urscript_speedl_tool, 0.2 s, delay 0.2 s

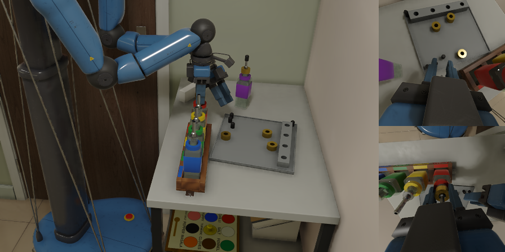R 49 642 1174, 0 100 0, -2 0 100, 33. L 145 710 1273, 49 74 -46, -69 0 -73, 26. Base. Camera 807, 1 54 84, 100 -2 0

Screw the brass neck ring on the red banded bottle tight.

speedl(in_tool([0.000, 0.000, 0.000, -0.01, 0.00, 1.99]), a=5) # right
rq_move(199) # right
speedl(in_tool([0.000, 0.000, 0.000, 0.00, 0.00, 0.00]), a=5) # left
rq_move(185) # left
set_base([0.000, 0.000, 0.00])
